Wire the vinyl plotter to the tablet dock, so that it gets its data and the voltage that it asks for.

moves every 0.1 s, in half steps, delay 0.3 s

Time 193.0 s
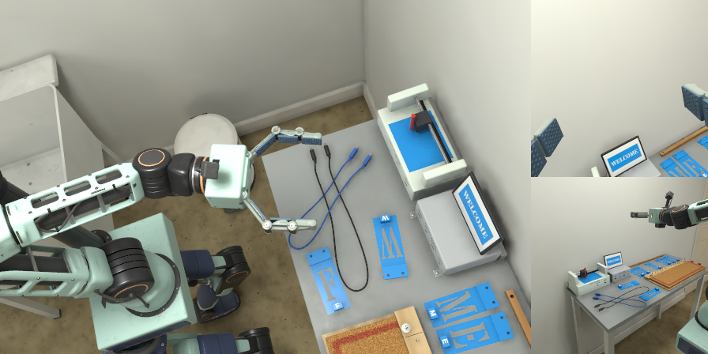C565 R480699336599507490490501400138e337673300

hold
R500502500498500500500
R505508505493498504500
R510522510483494506500e516494497
R518538517471488510500e527490494
R524552526462484514500e538486496
R525568534450478516500e547484499
R525586540439472519500e555482501
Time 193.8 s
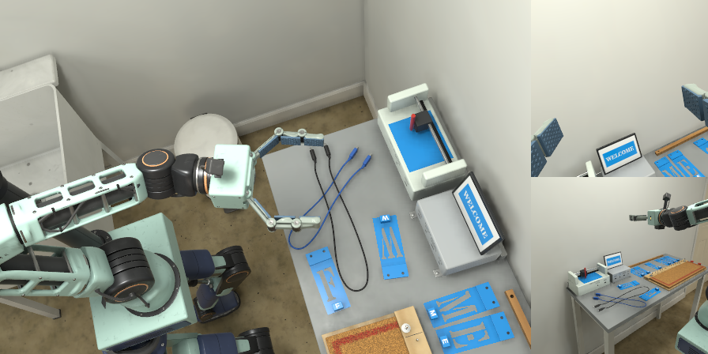C565 R482704338599510494495488401138e340672300

R521600545431468520500e563482507
R514612548424462520500e566484513
R506626550417454521500e570484520
R495632546412448520500e567486527
R484638540410442519500e566490535
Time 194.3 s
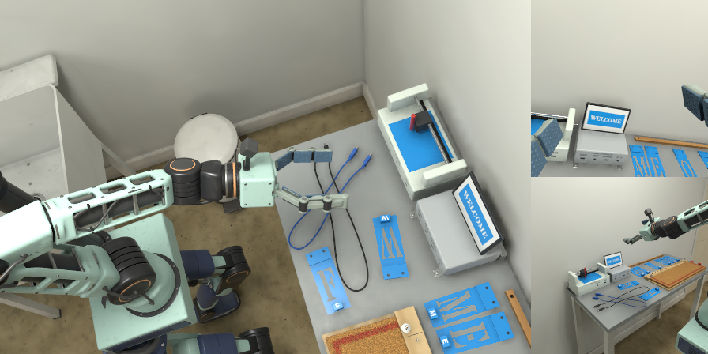C565 R489729349595529509527435429138e356667302

R472640532409438517500e564494542
R469630527413438512500e560498551
R492590530427448501500e556502566
R517556541439456490500
R524544548446460485500
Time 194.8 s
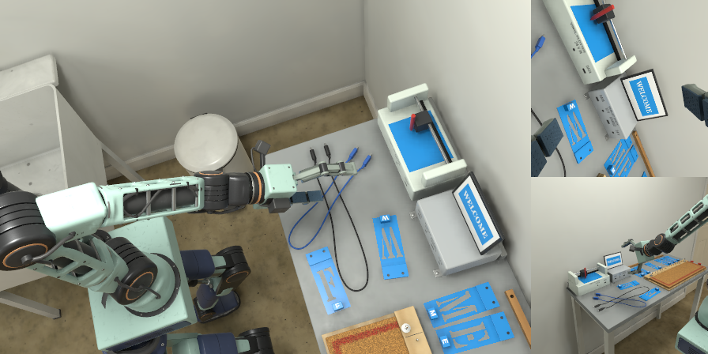C565 R484766360580557521552418523138e375665313

R520542549452462485500
R514536548458466486500e535518570
R509532543467470488500e525518564
R506530538471474490500e521516553
R504524528478480492500
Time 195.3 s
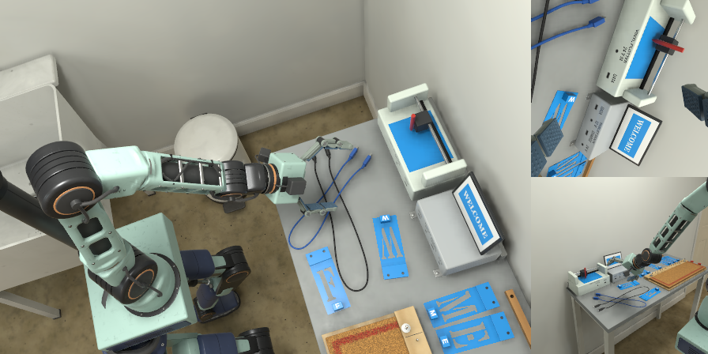C565 R489779372579557521524439576138e388668334

R501516522485484495500
R500508512493492497500
hold
R500502500500500500500
hold
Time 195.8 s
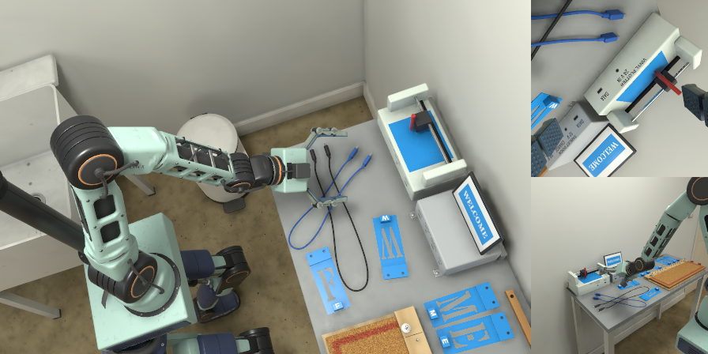C565 R489785380579556524506454589138e392671343

hold
R506512511493490495460
R511526522484478493460
R515540532476468491460
R515542534471462488460
R513540532469460488460
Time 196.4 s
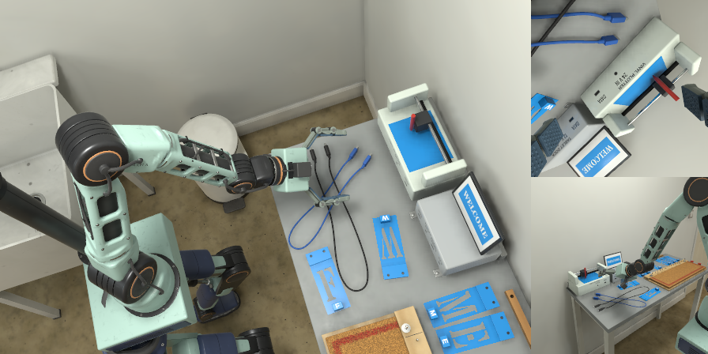C565 R491788382579556527497459591131e395673347

R510534527469460488460
R509528523469460486460
R508526519470460486460
R508522517470460486460
R507518513472460483471e519518514
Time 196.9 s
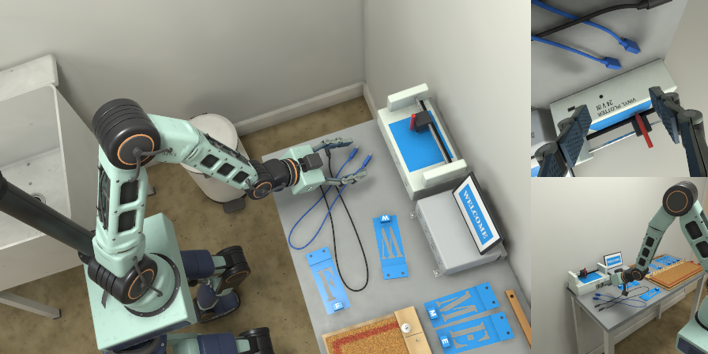C565 R494798390573556539459490591061e404680356

R505518513474458483500e521520514
R504516511476458484500e524518507
R504512507481466486500
R501508506488476490500
R501506504495486495500
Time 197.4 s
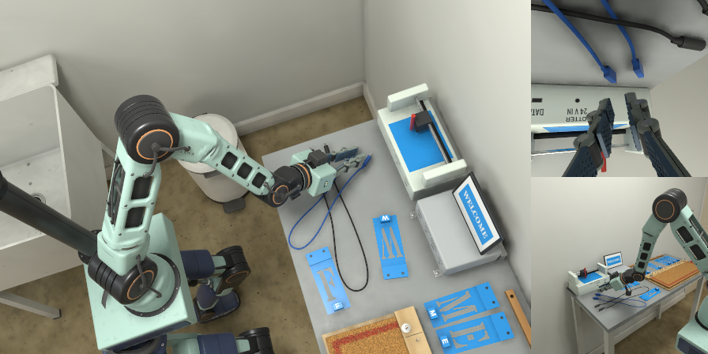C565 R496804394564557552428520566018e411686359

hold
hold
hold
R502510502
R505520503
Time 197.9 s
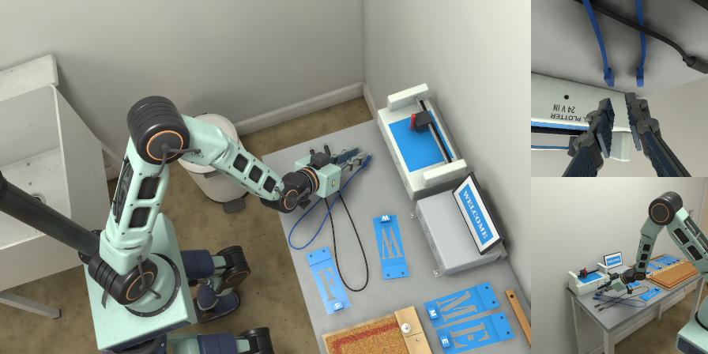C565 R496805395560557556422527556018e413687359

R507526503
R505524503
R502518502
R502510500498502498500
R502504498495502495500
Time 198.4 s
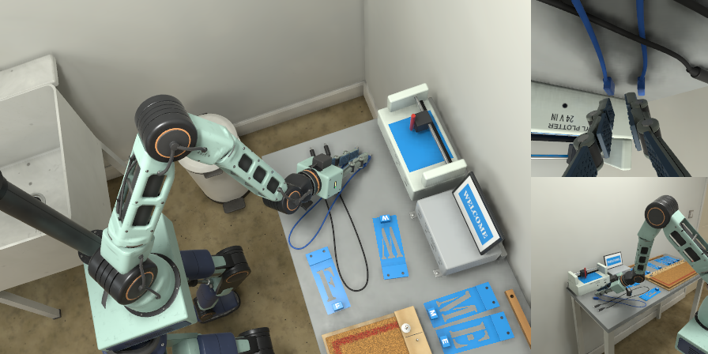C565 R497810396560557556422527556018e416691362

R502504498492500491500
R505506495489500484500
R509508492483500479500
R509510492483500479500
R509512492489500486500
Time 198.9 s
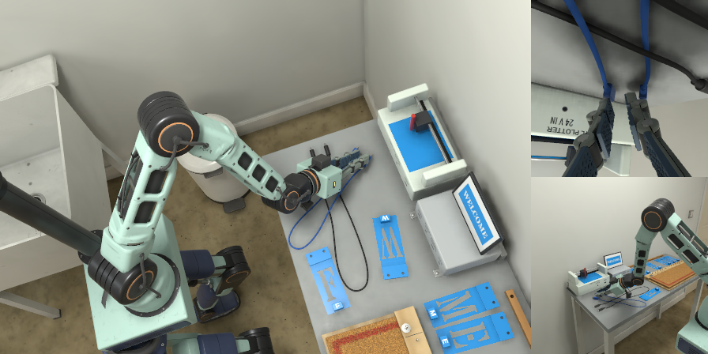C565 R498811395565555552425536555018e415694367

R509512492501500506500
R509508492513500522500
R509506494520500529500
R509504494520500529500
R509504494520500529500
